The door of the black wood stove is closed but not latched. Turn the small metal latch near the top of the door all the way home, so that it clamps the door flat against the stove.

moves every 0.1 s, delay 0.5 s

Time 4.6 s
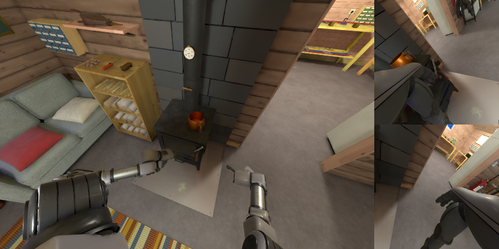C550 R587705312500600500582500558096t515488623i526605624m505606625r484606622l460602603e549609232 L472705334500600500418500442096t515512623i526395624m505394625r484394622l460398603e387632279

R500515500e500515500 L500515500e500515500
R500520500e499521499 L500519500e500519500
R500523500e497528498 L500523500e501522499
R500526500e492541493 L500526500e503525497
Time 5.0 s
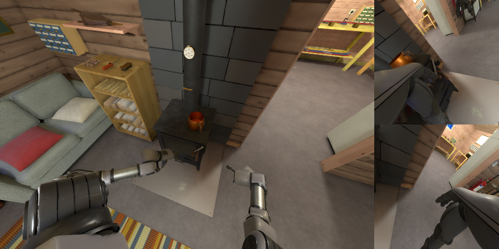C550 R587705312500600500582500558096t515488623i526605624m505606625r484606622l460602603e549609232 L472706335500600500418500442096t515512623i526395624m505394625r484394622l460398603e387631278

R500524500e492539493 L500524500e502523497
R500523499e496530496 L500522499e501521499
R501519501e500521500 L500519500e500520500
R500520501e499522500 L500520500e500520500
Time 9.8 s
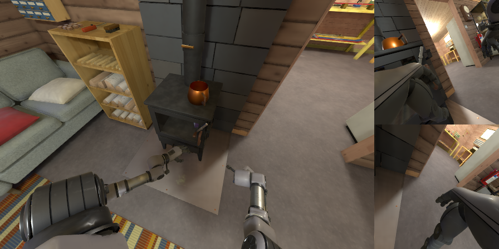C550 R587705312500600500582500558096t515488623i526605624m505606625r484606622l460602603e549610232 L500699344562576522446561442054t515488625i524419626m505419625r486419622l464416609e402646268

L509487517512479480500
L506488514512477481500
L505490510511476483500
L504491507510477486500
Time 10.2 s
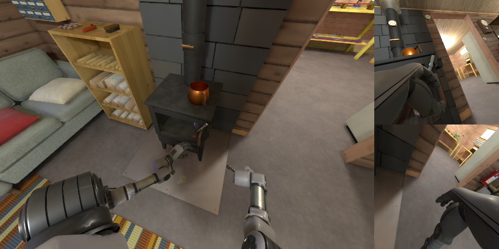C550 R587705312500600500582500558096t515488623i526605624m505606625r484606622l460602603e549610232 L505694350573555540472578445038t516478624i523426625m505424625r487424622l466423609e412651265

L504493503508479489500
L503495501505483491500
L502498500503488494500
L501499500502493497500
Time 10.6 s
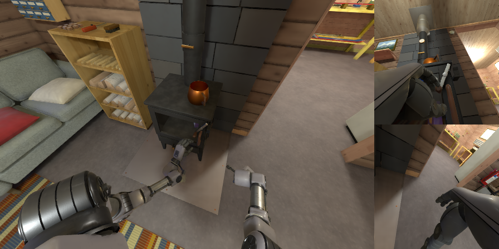C550 R587705312500600500582500558096t515488623i526605624m505606625r484606622l460602603e549610232 L508687358567524570512590457042t515482624i523425626m505425625r487424622l466424609e430657264

hold
hold
hold
L502499506
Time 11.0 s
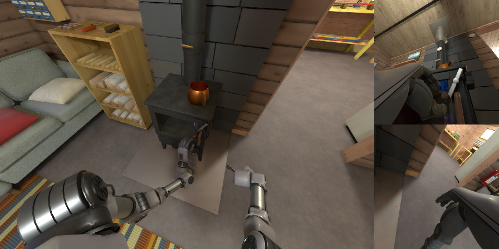C550 R587705312500600500582500558096t515488623i526605624m505606625r484606622l460602603e549610232 L509684360548507588536589473042t515482624i523425626m505425625r487424622l466424609e448658264

L504497513
L507496520
L508497523500500501500t500498500i500502500m500502500r500502500l500502500
L508498522t500494500i499506500m500505500r500505500l501505500
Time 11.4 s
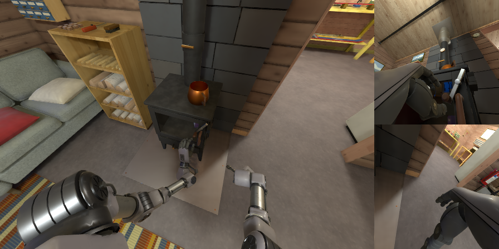C550 R587705312500600500582500558096t515488623i526605624m505606625r484606622l460602603e549610231 L509684360544505590539589476042t515482624i523425626m505425625r487424622l466424609e452657265

L508499519m500505500r500505500l501505500
L506500514t500495500i499506500m500505500r500505500l501505500
L505500510t500496500i499506500m500505500r500505500l501505500
L503501506t500496500m500505500r500505500l501505500
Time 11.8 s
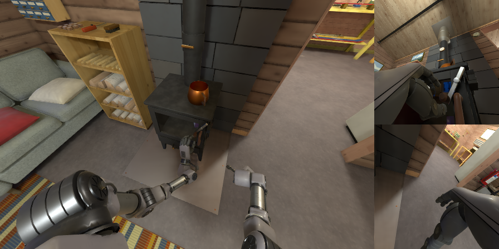C550 R587705312500600500582500558096t515488623i526605624m505606625r484606622l460602603e549610232 L511683366544505590538589476042t515482624i523425626m505425625r487424622l466424609e454657269

Lt500497499i500502499m500501499
L500500501t501488497i499507498m500503499
Lt500498500i500502500m500503500r500503500l500502500
L500500500t500503501i500503501r500505500l501505500
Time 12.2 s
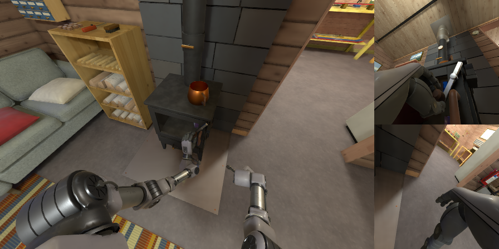C550 R587705312500600500582500558096t515488623i526605624m505606625r484606622l460602603e549610231 L514682374544505590538589476029t515476624i522432626m505431625r487430622l467430609e460654276

Li500497501m500504501r500505500
Lm500504500r500505500l501505500
Lm500505500r500505500l501505500
Lt500491498i500506498m500502499
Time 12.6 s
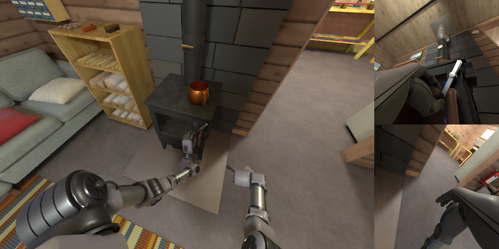C550 R587705312500600500582500558096t515488623i526605624m505606625r484606622l460602603e549610232 L515682375544506590538589476019t515470624i522437625m505435625r488435622l468434609e462653278

Lt502474491i499516495m500506497
Lt505461482i498523492m500510495
Lt504467485i499518493
Lt504471488i499517494r500501500
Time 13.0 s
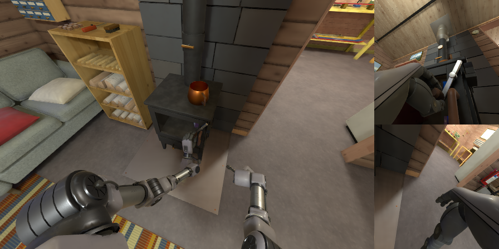C550 R587705312500600500582500558096t515488623i526605624m505606625r484606622l460602603e549610231 L515682375544506590538589476022t515474625i522435626m505439626r488441622l469440609e462653278

hold
L499498501
L498497502500500501500
L496494503t504468486i499517493
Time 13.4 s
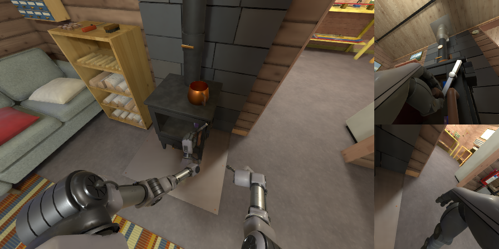C550 R587705312500600500582500558096t515488623i526605624m505606625r484606622l460602603e549610232 L515683375544506590538589476014t515468623i522439625m505440625r488444622l470443609e462653278

L495490504501500503500t505464483i498519492m500510495
L492488504503500507500t506459479i498520491m500510495
L490486505505500510500t507456477m500510495
L491485505506500512500
L492485504506500514500
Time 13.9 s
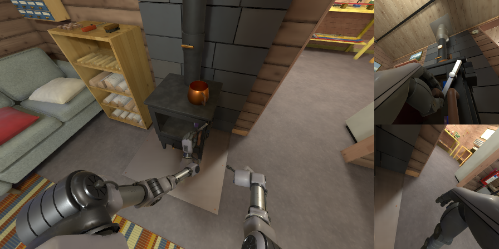C550 R587705312500600500582500558096t515488623i526605624m505606625r484606622l460602603e549610232 L515682375544506590537590476014t515470624i522440625m505441625r488444622l470443609e462653278

L493483504507500515500
L493482504507500515500
L495480503507500515500
L496480502507500515500
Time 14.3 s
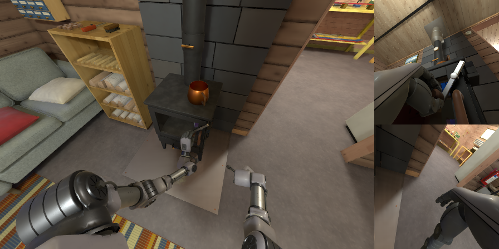C550 R587705312500600500582500558096t515488623i526605624m505606625r484606622l460602603e549610232 L512680376543508590527594478014t513471624i521442624m505442625r488444622l470443609e455655277

L497481502507500514500
L499481501506500514500t512456476
L500481501506501515500
L501481500507501515500
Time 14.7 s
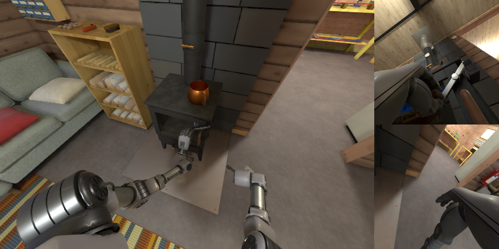C550 R587705312500600500582500558096t515488623i526605624m505606625r484606622l460602603e549610232 L509675377541511591505599486014t512471624i521442624m505442625r488444622l470443609e446656276

L502483500506500512500
L503485500505500510500t514456477
L503487499504500507500
L503488499503500504500
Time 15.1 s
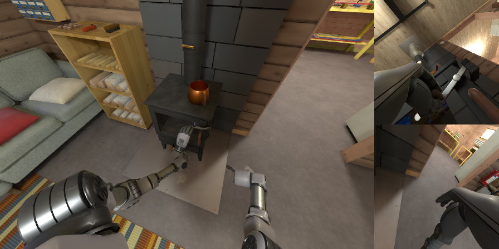C550 R587705312500600500582500558096t515488623i526605624m505606625r484606622l460602603e549610232 L508670378538513591482598493014t510471624i521443624m505441625r488444622l470443609e437655276

Lt509456477i498519491
hold
hold
hold
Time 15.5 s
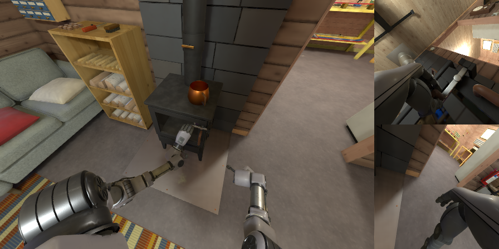C550 R587705312500600500582500558096t515488623i526605624m505606625r484606622l460602603e549610232 L508667378536514592464593499014t511471624i521443624m505442625r488444622l470443609e430654277

L502493500t507464486i499514494m500507497
L502495500t502487497i500505498m500502499
L501495500t500501500i500499500m500499500
L500497500r500499500l500499500
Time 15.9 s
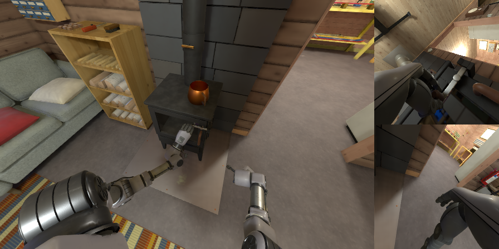C550 R587705312500600500582500558096t515488623i526605624m505606625r484606622l460602603e549610232 L508666378536515592461592500014t511472624i521444624m505443624r488444622l470443609e428654277

L499499500t500499499r500498500l500498500
L498502500t500498499i500498500m500498500r500498500
L497502497t500500499i500496500m500496500r500496500l499496500
L496502493t501502500i501492501m500492501r499492500l498493500
L494500486t503504500i501489501m500489501r499487500l498489500
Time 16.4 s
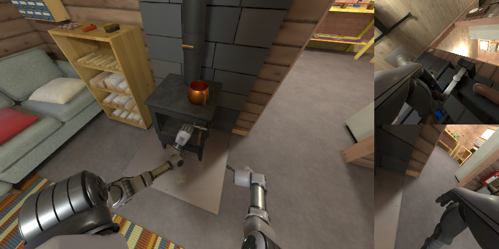C550 R587705312500600500582500558096t515488623i526605624m505606625r484606622l460602603e549610232 L508666378536514592462593501017t510475624i521444624m505443624r488444622l470443609e429654277

L492498480t504505500i501487501m500488500r499487500l497488500
L489497473t503507500i501487500m500488500r499486500l497488500
L487496468t502508500i501487500m500489500r499488500l498490500
L486495466t501510500i501488500m500489500r499488500l498491500
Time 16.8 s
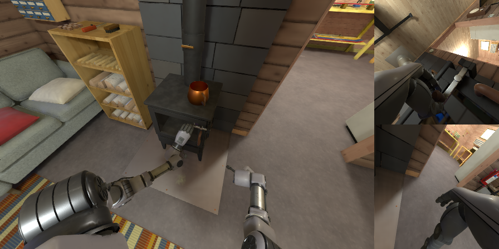C550 R587705312500600500582500558096t515488623i526605624m505606625r484606622l460602603e549610231 L507666377536513592463593502021t511477624i522441624m505440624r488442622l469441609e428654277

L487495467t500511500i501488500m500489500r499489500l498491500
L489496472t500511500i501489500m500489500r499489500l498491500
L492497479t500511500i501489500m500489500r499489500l498492499
L496498489t500511500i501489500m500489500r499489500l498492498
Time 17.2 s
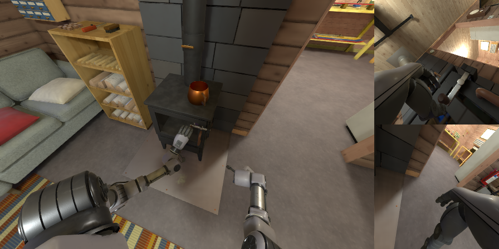C550 R587705312500600500582500558096t515488623i526605624m505606625r484606622l460602603e549610231 L504665369536513593462593501040t514482624i523426625m505426625r487427622l466426609e422654271

Lt500511500i501493501m500489500r499490500l498490496
Lt500511499i501491499m500489500r499491500
Lm500492500r499493500l498492496
Ll499495497
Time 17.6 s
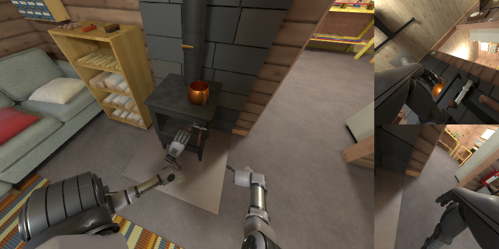C550 R587705312500600500582500558096t515488623i526605624m505606625r484606622l460602603e549610231 L498663355535513593462593501068t515494624i524411625m505412625r486412622l464414609e414652260

hold
hold
hold
hold
